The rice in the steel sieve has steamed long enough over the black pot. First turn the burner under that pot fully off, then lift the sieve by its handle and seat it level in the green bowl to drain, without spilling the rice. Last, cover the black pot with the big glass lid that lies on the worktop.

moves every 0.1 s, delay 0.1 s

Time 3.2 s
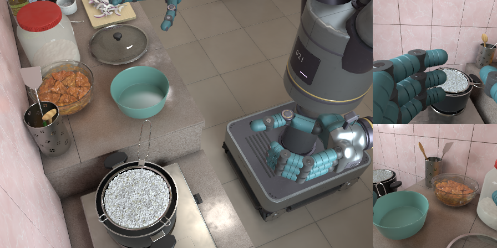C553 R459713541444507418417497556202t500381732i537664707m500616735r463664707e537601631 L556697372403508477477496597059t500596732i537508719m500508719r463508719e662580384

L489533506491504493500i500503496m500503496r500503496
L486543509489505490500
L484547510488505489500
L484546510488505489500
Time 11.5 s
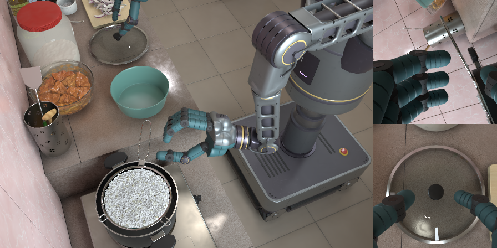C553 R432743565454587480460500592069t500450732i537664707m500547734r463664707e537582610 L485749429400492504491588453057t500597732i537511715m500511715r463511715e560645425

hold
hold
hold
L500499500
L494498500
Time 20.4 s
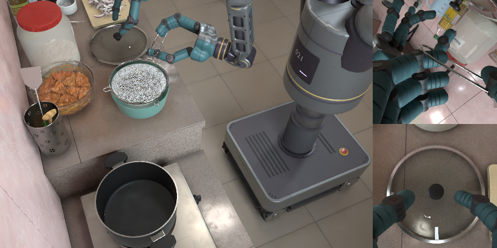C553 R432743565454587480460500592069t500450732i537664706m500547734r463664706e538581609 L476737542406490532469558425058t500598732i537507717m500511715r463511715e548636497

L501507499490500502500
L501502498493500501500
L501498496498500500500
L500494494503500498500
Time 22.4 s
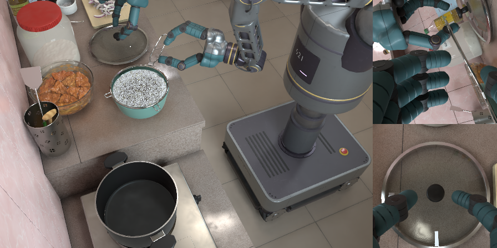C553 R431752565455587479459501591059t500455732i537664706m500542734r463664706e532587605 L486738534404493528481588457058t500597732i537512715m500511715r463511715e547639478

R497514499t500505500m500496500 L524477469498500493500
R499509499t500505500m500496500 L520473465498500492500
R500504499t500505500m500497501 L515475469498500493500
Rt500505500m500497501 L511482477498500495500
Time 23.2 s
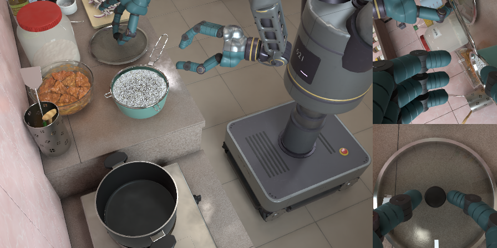C553 R429759564454586479459501591043t500462732i537664706m500533734r463664706e527591598 L499726516404509528494588452058t500597732i537512715m500511715r463511715e553613465

Rt500506499m500500501 L501498499500500500500
Rt500507499
hold
hold
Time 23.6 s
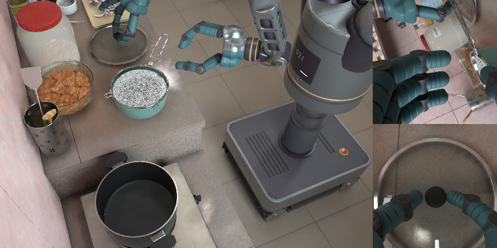C553 R429759564454586479459501591040t500464732i537664706m500532735r463664706e527591599 L499726515404509528494588452058t500597732i537512715m500511715r463511715e553614465

R500499501
R500492501t500506500
R501479499t500506500
R502464494t500504498i500499501m500492497r500499501
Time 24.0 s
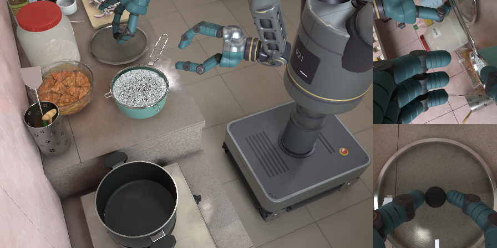C553 R429758565454587479460501592037t500468732i537664706m500533735r463664706e528590600 L499726516404509528494588452058t500597732i537512715m500511715r463511715e553614465

R504455488t500514495i500494505m500476492r500494505e518485525
R506454483t500521491i500491508m500464486r500491508e518485520 L503498500
R506456478t500499502i500502498m500505503r500502498e516486515
R506461475500498499500t500496504m500512507e513489509
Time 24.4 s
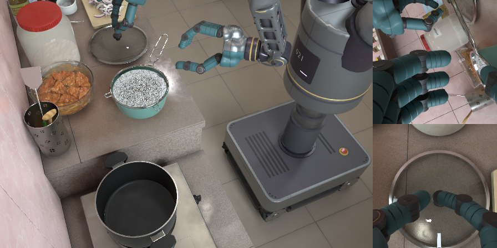C553 R429740560454586480460499592000t500483727i537658712m500507727r463658712e538580607 L499726516404509528494588452058t500597732i537512715m500511715r463511715e553614465

R507468469t500496504i500506495m500508506r500506495e508491500
R509475462499497500500t500501502m500499502 L501499499
R510483455499496500500t500504500m500496500
R511490450500496500500t500505500m500495500
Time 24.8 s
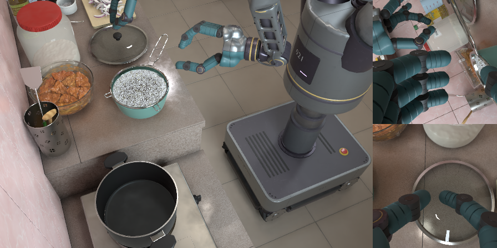C553 R432728547454586479458500591012t500478732i537665706m500519735r463665706e541574603 L499726516404509528494588452058t500597732i537512715m500511715r463511715e553614465

R512495446500496500500t500505500m500495500
R513497444500495501500t500504500m500495500
R513497444500495501500t500505500m500495500e491500466
R513497444499496500500t500505500m500495500e491502466 L502498500
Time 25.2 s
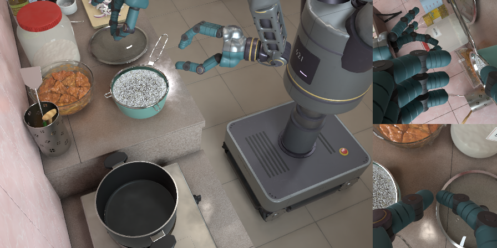C553 R436727524456586476452500588001t500484732i537664706m500513735r463664706e538573590 L499726516404509528494588452058t500597732i537512715m500511715r463511715e553614465

R512496444499496500500t500506498i500497503m500490496r500497502e492503467
R512497445500495501500t500516493i500490508m500476488r500490508e492505469
R512498445500495501500t500512495i500490508m500482492r500490508e492507470
R512497445500496501500t500505498i500490508m500491497r500490508
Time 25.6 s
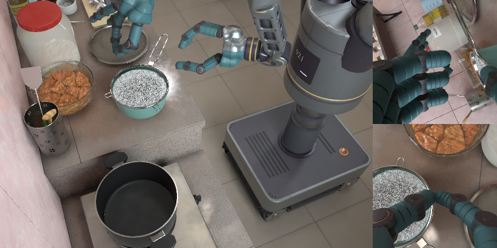C553 R441726500457586473446500584000t500487731i537658712m500510734r463658711e536573576 L499726516404509528494588452058t500597732i537512715m500511715r463511715e553614465

R512497444499496501500t500501499i500490507m500497499r500490507
R512497444499495501500t500500499i500490507m500498499r500489507
R512498445500495500500i500489507r500490507
R512499446500496500500i500494504
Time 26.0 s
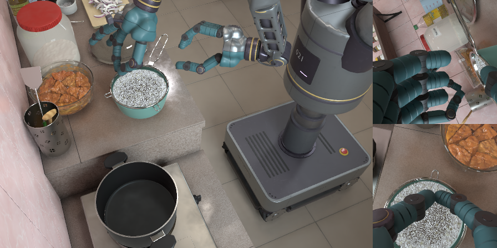C553 R445726476459586470441500581000t500486732i537646721m500511734r463645721e533577564 L499726516404509528494588452058t500597732i537512715m500511715r463511715e553614465

R512500445499496501500i500498501r500499501e494513466
R512500445498496501500i500502499r500502499e495513465
R512500444499496501500i500503498r500503498e494516467
R511501445499496501500e494519468
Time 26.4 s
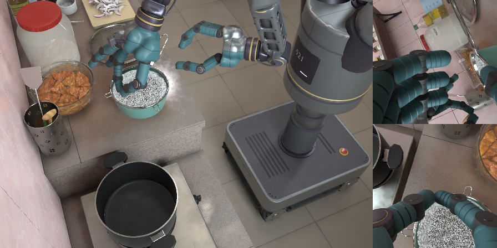C553 R449727453461586468437500577000t500486731i537643723m500511734r463643723e531582551 L499726516404509528494588452058t500597732i537512715m500511715r463511715e553614465

R512502445499495502500
R511501446499495502500i500501499r500501499
R512501445498496501500
R511502446498496501500
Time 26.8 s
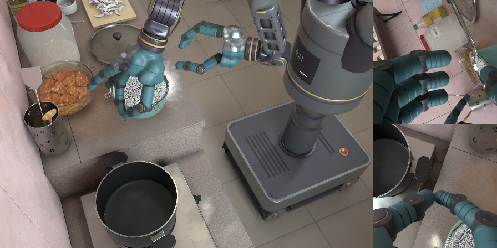C553 R453728432462586466432500573000t500486731i537644721m500511734r463644722e530588541 L499726516404509528494588452058t500597732i537512715m500511715r463511715e553614465

R511504448499496501500
R510505450499496502500
R510508452498497502500e501526466
R509510455498497501500e502527467
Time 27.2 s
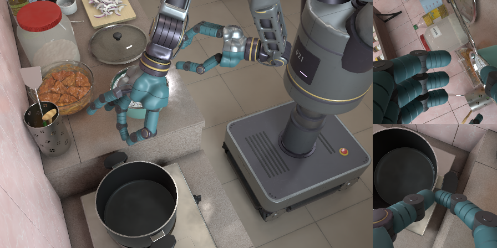C553 R457730409464586464428500569000t500486731i537645721m500511734r463645721e529598528 L499726515404509528495588452058t500597732i537512715m500511715r463511715e553614465

R509512457498497501500
R508513459498497502500
R509514459498497502500
R508513460
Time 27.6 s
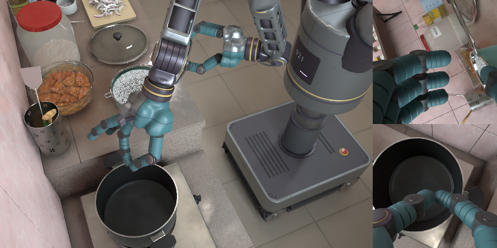C553 R462737388466586461425500566000t500486731i537645721m500511734r463645721e530614511 L499726515404509528494588452058t500597732i537512715m500511715r463511715e553614465

R506510467498498502500
R504507477
R501502490
R501499498
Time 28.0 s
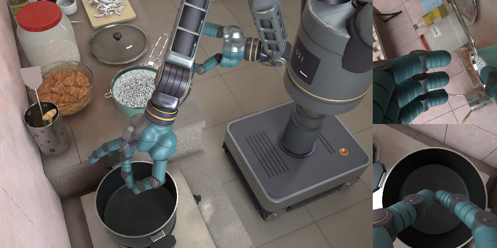C553 R464742375467586460423500564000t500486731i537645721m500511734r463645721e533622503 L499726515404509528494588452058t500597732i537512715m500511715r463511715e553614465

hold
hold
R500498501500500500500
hold
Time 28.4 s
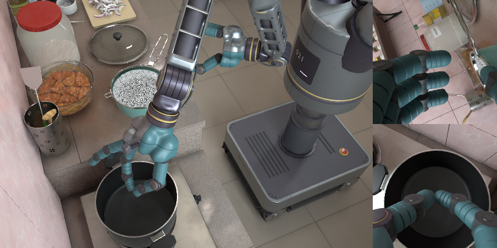C553 R464742375466585459423500564000t500486731i537645721m500511734r463645721e533621504 L499726515404509528494588452058t500597732i537512715m500511715r463511715e553614465

R500496506t500498500i500502499m500501500r500502499
R499493517500501500500t500484501i500509494m500516501r500509494
R496489531500502500500t500476501i500515489m500531501r500515489
R494485543500503500500t500467500i500515488m500534500r500516488e493473527
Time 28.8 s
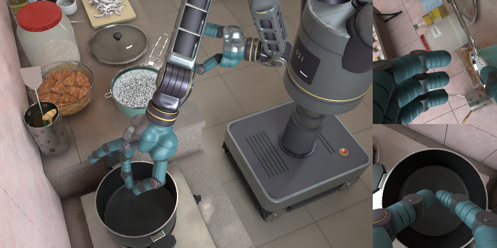C553 R463740379465585460424500565014t500477732i537651717m500520735r463651717e531616508 L499726515404509528494588452058t500597732i537512715m500511715r463511715e553614465

R492484551500503499500t500476500i500511491r500511491e493470532
R492483553501503499500t500486499m500510499
R491484553501503499500
R492486552502504498500t500499500r500504497
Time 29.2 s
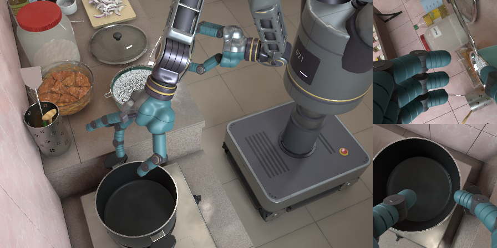C553 R460734400463584460427500568069t500450732i537664706m500548734r463661709e531600522 L499726515404509528494588452058t500597732i537512715m500511715r463511715e553614465

R491488554502504498500m500499500
R492489553502503499500r500504496
R492491553502504499500r500501498e499482530
R492492553501504499500r500502498e500484528
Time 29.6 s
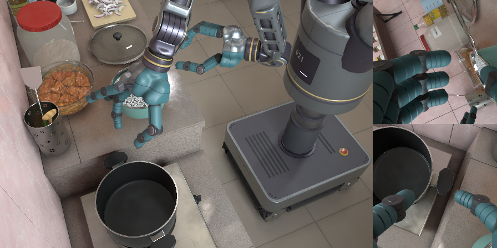C553 R456730422462585463431500572069t500450732i537664706m500547734r463663708e531589536 L499726516404509528494588452058t500597732i537512715m500511715r463511715e553614465

R492494553501504499500r500503497
R492497555502504499500r500504496
R492497554502504499500r500505495
R491498554502504499500r500506494
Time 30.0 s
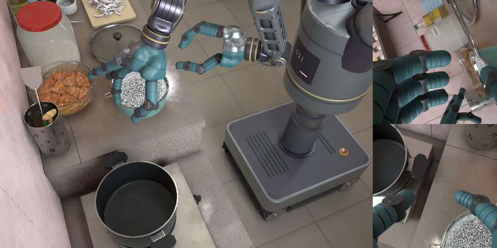C553 R452728445460585465435501576069t500450732i537664706m500547734r463659711e533581548 L499726516404509528494588452058t500597732i537512715m500511715r463511715e553614465

R492499553501504499500r500506494
R492499554502504500500r500506494e500493526
R492499554501504500500e501493525
R492498553501504499500e501495526
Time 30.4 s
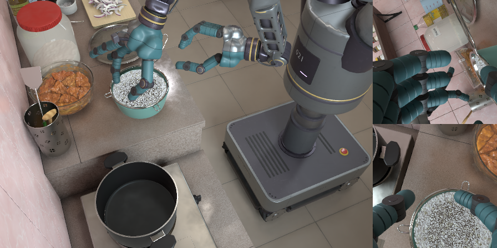C553 R449728466459585468439501579069t500450732i537664706m500547734r463659711e534577557 L499726516404509528494588452058t500597732i537512715m500511715r463511715e553614465

R492500554501504499500
R492499553501504499500
R493499553502504500500
R493499552501504500500
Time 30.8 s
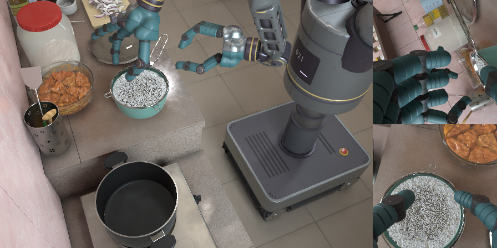C553 R445728489458586470443501582069t500450732i537664706m500547734r463659711e536573569 L499726516404509528494588452058t500597732i537512715m500511715r463511715e553614465

R493501552501504500500
R492503553501504499500
R493505552501504499500
R493507552501504500500
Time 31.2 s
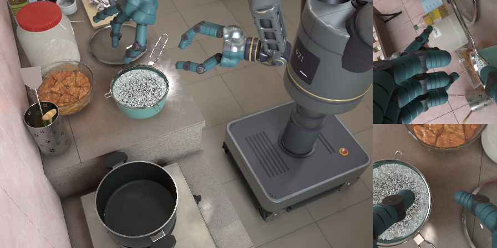C553 R441729514456586474449500586069t500450732i537664706m500547734r463659711e538572585 L499726516404509528494588452058t500597732i537512715m500511715r463511715e553614465

R493508551500504500500
R493509551500503500500e497510528
R493511552501504500500
R493512551501504500500
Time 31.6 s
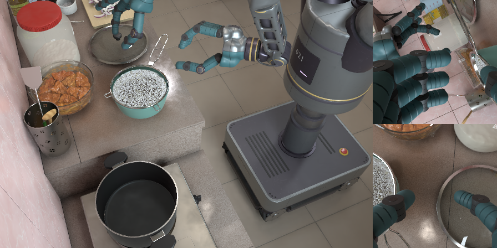C553 R437734537456586476453500588069t500450732i537664706m500547734r463659711e538574595 L499726516404509528494588452058t500597732i537512715m500511715r463511715e553614465

R493513550501504500500
R493513551500504500500
R494512545500504500500
R495508536
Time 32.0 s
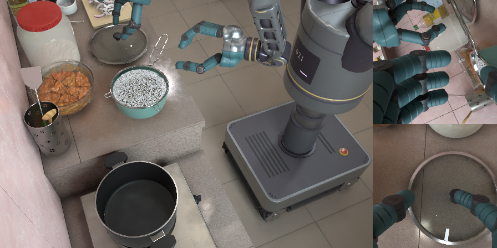C553 R434741559455587479458500591069t500450732i537664706m500547734r463659711e538581609 L499726516404509528494588452058t500597732i537512715m500511715r463511715e553614465

R498504521500502500500
R500500509
hold
hold
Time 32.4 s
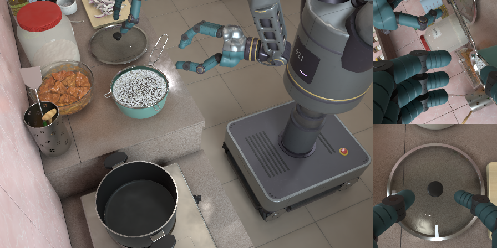C553 R433743567455587479460501592069t500450732i537664706m500547734r463659711e538583615 L499726516404509528494588452058t500597732i537512715m500511715r463511715e553614465

hold
hold
R500504499t500503500m500498500r500505495
R498512498t500505500m500495500
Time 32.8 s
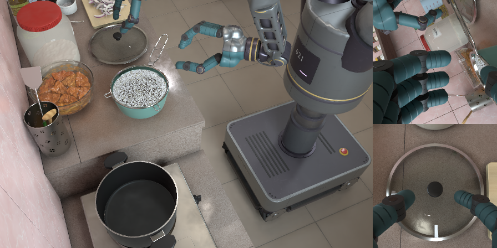C553 R432743567455587480460500592068t500450732i537664706m500547734r463659711e538583614 L499726516404509528494588452058t500597732i537512715m500511715r463511715e553614465

R496521497t500505500r500505495
R494524497t500505500m500495500
R495524497t500505500m500496500
R495519498501500501500t500505500m500496500
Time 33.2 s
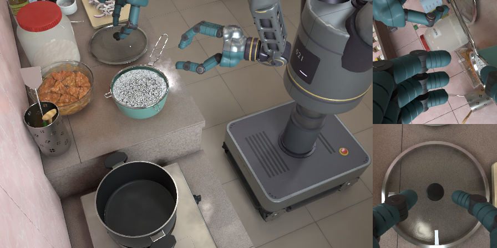C553 R431751566455587479460501591058t500455732i537664706m500542734r463658712e533588610 L499726516404509528494588452058t500597732i537512715m500511715r463511715e553614465

R497513498t500505500m500496500
R498508498t500505500m500496500
R499502500t500505500m500496500
Rt500505500m500496501
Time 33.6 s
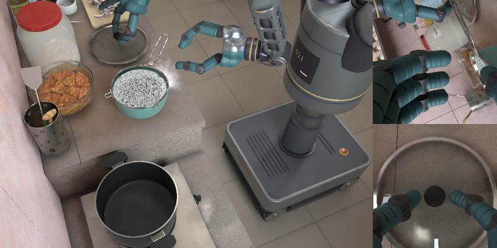C553 R428759565455587479459501591046t500461732i537664706m500536734r463658712e528591600 L499726516404509528494588452058t500597732i537512715m500511715r463511715e553614465

Rt500505500m500496501
Rt500506500m500495500
Rt500506500m500494500
R501501501t500506500m500499500
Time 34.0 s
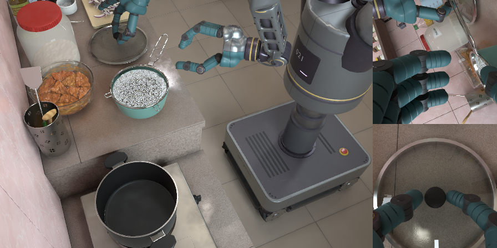C553 R428758564455587479459501591039t500465732i537664706m500532735r463658712e528591600 L499726516404509528494588452058t500597732i537512715m500511715r463511715e553614465

Rt500507499
Rt500507499
Rt500507499
Rt500507499
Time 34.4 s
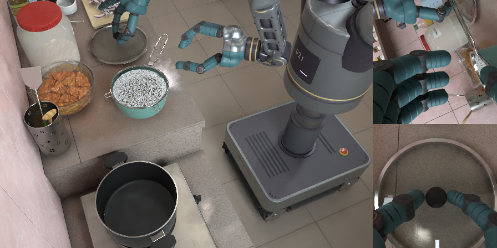C553 R429758564454586479459501591037t500468733i537664706m500533735r463658712e528591600 L499726516404509528494588452058t500597732i537512715m500511715r463511715e553614465

Rt500507499
Rt500505498i500499501m500492497r500506495
R500501502t500514495i500492507m500477492r500502498
Rt500523491i500490508m500464486r500496503
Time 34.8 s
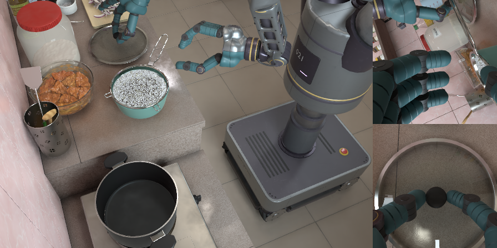C553 R428758564454586479459501591032t500470732i537662708m500531735r463659711e528591600 L499726516404509528494588452058t500597732i537512715m500511715r463511715e553614465

Rt500525490i500490508m500461484r500490508
R501498502t500525490i500490508r500491507
R501494502i500490507r500494504
R501490501i500489507r500496502
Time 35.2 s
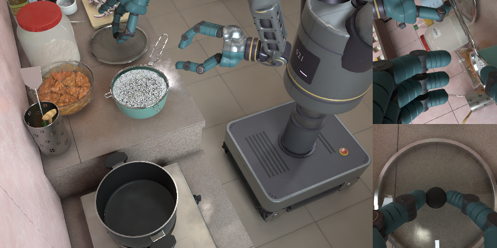C553 R429758565455587479460501591031t500471732i537649719m500530734r463646722e528591602 L499726516404509528494588452058t500597732i537512715m500511715r463511715e553614465

R500485500i500489507r500497502
R501479499i500489506r500493504
R502475499i500489506r500492504e509498521
R503475499i500489506r500495503e509498520
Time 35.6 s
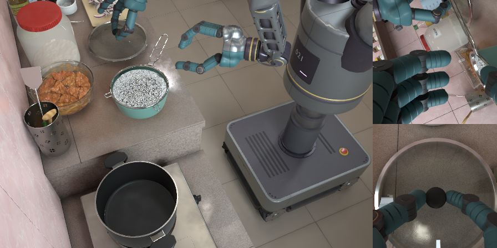C553 R428753565455587480460500592031t500471732i537636726m500530734r463639726e530590606 L499726516404509528494588452058t500597732i537512715m500511715r463511715e553614465

R503477498i500490505r500494503e508500521
R503485499r500494503
hold
Rr500495502
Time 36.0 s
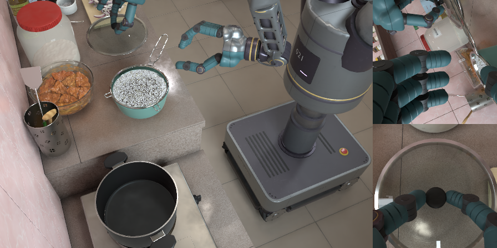C553 R428746565455587481460499592031t500471732i537625732m500530734r463631730e535587612 L499726516404509528494588452058t500597732i537512715m500511715r463511715e553614465

hold
Rr500495502
hold
hold
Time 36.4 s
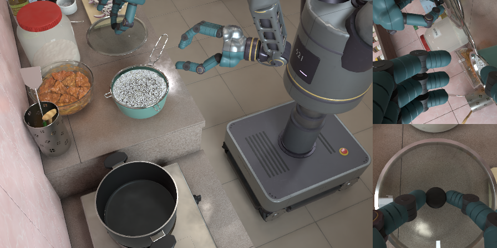C553 R428747565455587480460500591031t500471732i537625732m500530734r463626731e535587613 L499726516404509528494588452058t500597732i537512715m500511715r463511715e553614465

hold
hold
R503488494
R504477489
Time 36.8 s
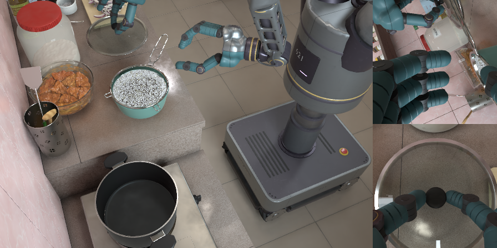C553 R428747565455587480460500591031t500471732i537625732m500530734r463625732e535587613 L499726516404509528494588452058t500597732i537512715m500511715r463511715e553614465

R505464483
R506459477
R507462470500499500500
R509470463500498500500
